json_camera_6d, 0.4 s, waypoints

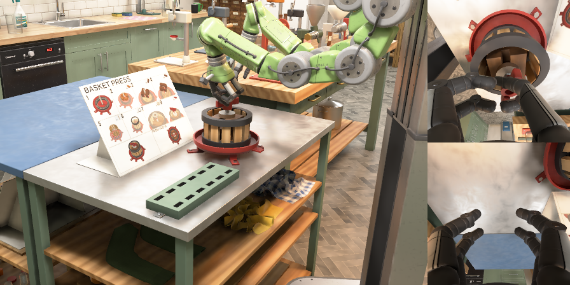R 91 -264 1869, -25 84 48, -54 30 -79, 56, tips 18 -36 147, 18 36 146, -18 36 146, -18 -36 146. L 43 -134 1605, 20 82 53, -73 -24 64, 0, tips 0 -2 146, 18 -12 109, -18 -11 108, -18 11 108. Base. Camera 630, 2 -93 -36
{"right": {"position": [0.091, -0.264, 1.869], "rotation": [0.806, 0.460, -0.373, -0.535, 0.296, -0.791], "gripper": 0.056, "thumb": [0.018, -0.036, 0.147], "index": [0.018, 0.036, 0.146], "middle": [-0.018, 0.036, 0.146], "ring": [-0.018, -0.036, 0.146]}, "left": {"position": [0.043, -0.134, 1.605], "rotation": [-0.655, 0.518, -0.551, -0.728, -0.236, 0.643], "gripper": 0.000, "thumb": [0.000, -0.002, 0.146], "index": [0.018, -0.012, 0.109], "middle": [-0.018, -0.011, 0.108], "ring": [-0.018, 0.011, 0.108]}, "base": [0.000, 0.000, 0.000]}

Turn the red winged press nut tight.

{"right": {"position": [0.090, -0.264, 1.871], "rotation": [0.806, 0.458, -0.375, -0.536, 0.295, -0.791], "gripper": 0.056, "thumb": [0.018, -0.036, 0.147], "index": [0.018, 0.037, 0.146], "middle": [-0.018, 0.036, 0.146], "ring": [-0.018, -0.035, 0.146]}, "left": {"position": [0.020, -0.153, 1.658], "rotation": [-0.660, 0.513, -0.550, -0.725, -0.239, 0.646], "gripper": 0.000, "thumb": [0.001, -0.001, 0.147], "index": [0.018, -0.012, 0.108], "middle": [-0.018, -0.012, 0.108], "ring": [-0.018, 0.011, 0.108]}, "base": [0.000, 0.000, 0.000]}
